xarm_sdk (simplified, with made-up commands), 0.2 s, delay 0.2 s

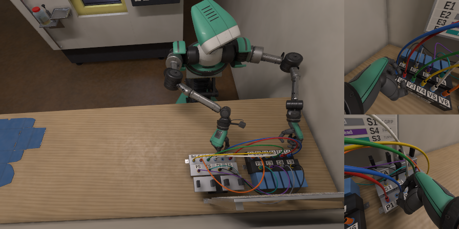R 724 8 118, 41 37 -83, 67 -74 0, 0, tips 18 37 107, 19 53 108, 6 45 62, -10 43 56, -22 41 51. L 701 336 109, 46 -50 -74, -74 -67 -1, 12, tips 17 -28 107, 17 -66 108, 6 -43 74, -10 -41 66, -21 -39 59. Base. Camera 930 -238 1003, -45 -3 -89, 3 100 -5
right.set_servo_cartesian([724.4, 8.1, 118.5, 180.0, -33.6, 42.4])
right.set_gripper_position(0)
right.move_thumb(18.5, 37.2, 106.7)
right.move_index(18.9, 52.7, 108.3)
right.move_middle(6.3, 44.7, 62.4)
right.move_ring(-10.0, 43.4, 55.6)
right.move_little(-22.4, 41.5, 50.9)
left.set_servo_cartesian([700.5, 336.0, 109.1, -179.6, -42.6, -48.1])
left.set_gripper_position(102)
left.move_thumb(17.4, -28.1, 106.6)
left.move_index(17.3, -65.9, 107.9)
left.move_middle(6.5, -43.4, 74.3)
left.move_ring(-9.7, -40.7, 65.6)
left.move_little(-21.4, -38.9, 59.5)
base.move(0.0, 0.0, 0.0)

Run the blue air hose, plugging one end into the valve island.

right.set_servo_cartesian([752.3, 6.3, 109.4, 180.2, -33.8, 41.9])
right.move_thumb(18.6, 48.6, 100.6)
right.move_index(21.3, 41.3, 100.9)
right.move_middle(6.3, 44.3, 62.9)
right.move_ring(-10.3, 42.8, 55.6)
right.move_little(-21.6, 42.0, 50.5)
left.set_servo_cartesian([665.9, 265.6, 116.6, -179.9, -40.2, -53.6])
left.set_gripper_position(104)
left.move_thumb(17.3, -28.3, 106.6)
left.move_index(16.9, -66.2, 108.3)
left.move_middle(5.7, -43.5, 74.0)
left.move_ring(-9.7, -40.8, 65.4)
left.move_little(-21.0, -39.0, 59.3)
base.move(0.0, -0.1, 0.0)
